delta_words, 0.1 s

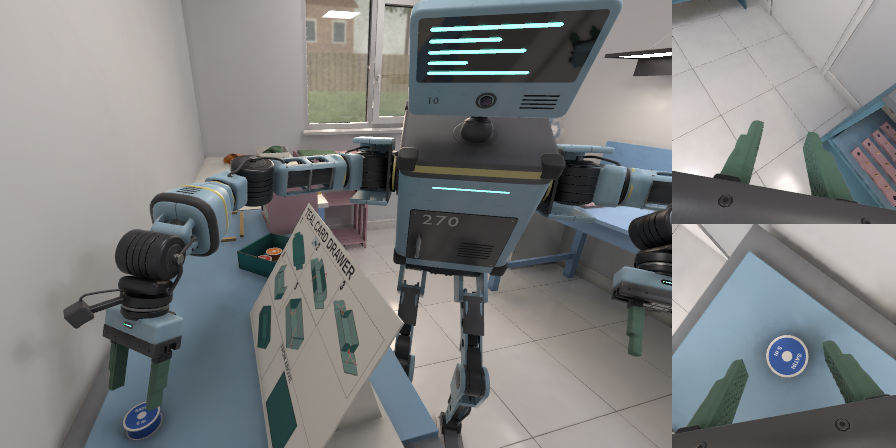R -303 423 363, -14 93 -34, -91 1 42, 74. L 484 364 379, -36 70 -62, -87 0 50, 40. Base. Camera 509, 0 38 92, 100 -1 0

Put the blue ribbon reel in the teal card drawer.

R down 26 near 1 close 6 L right 0 B500500500
